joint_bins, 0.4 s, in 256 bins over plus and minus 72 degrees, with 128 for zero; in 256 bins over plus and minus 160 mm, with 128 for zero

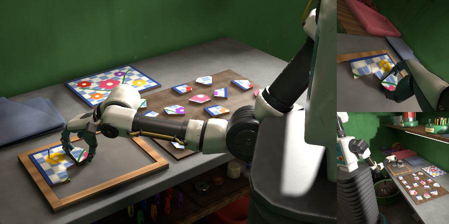R joints 23 -4 71 -17 -49 18, 611 -222 886, 17 -4 -99, 96 -21 17, 46, tips 15 16 124, 24 76 125, 6 77 125, -11 43 55, -22 42 50. Torso joints 454. Base. Camera 111 720 1599, 23 -84 -49, -97 -26 -1

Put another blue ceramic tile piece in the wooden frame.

129 128 126 128 129 128 81 128 128 128 128 128 128 128 128 128 128 128 128 128 128 128 128 128 128 128
